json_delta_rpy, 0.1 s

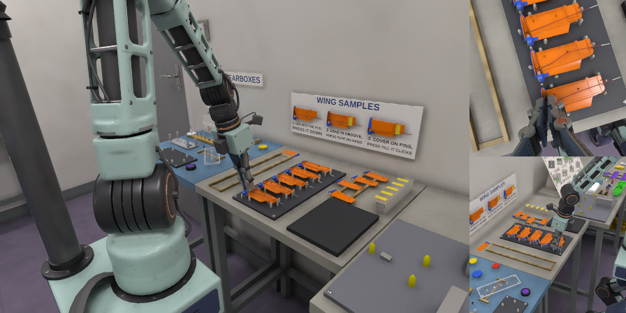R 380 124 34, 23 -6 -97, -5 -100 5, 3. Base. Camera -116 -423 423, 59 71 -38, 75 -66 -7

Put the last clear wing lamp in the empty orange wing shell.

{"arm": {"grip": 0.00}}
